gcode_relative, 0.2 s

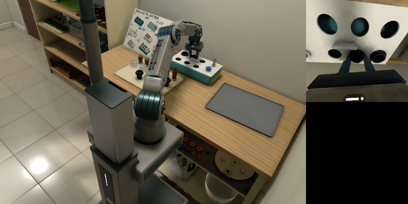R 782 223 100, 32 7 -95, -21 98 0, 38. Base. Camera -504 -473 906, 59 47 -66, 65 -76 4

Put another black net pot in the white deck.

G91 G1 X-0.1 Y-0.1 Z-1.6 A0.0 B0.0 C0.0 S50.4
